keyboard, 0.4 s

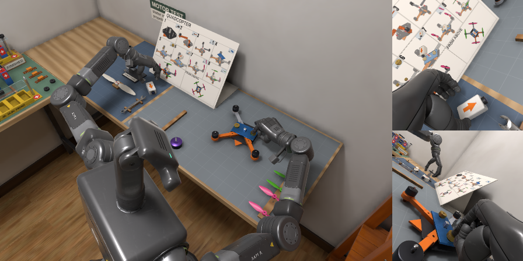R 232 889 756, -34 79 50, -46 -61 65, 0, tips 21 44 80, 17 51 125, 6 43 74, -10 40 66, -22 39 60. L -217 867 1060, 0 100 0, -93 0 -37, 52, tips 15 -14 125, 21 -80 126, 4 -80 125, -12 -81 122, -28 -83 109. Base. Camera 935, 0 76 65, 100 0 0

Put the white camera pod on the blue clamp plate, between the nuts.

L> d1 f29 s1
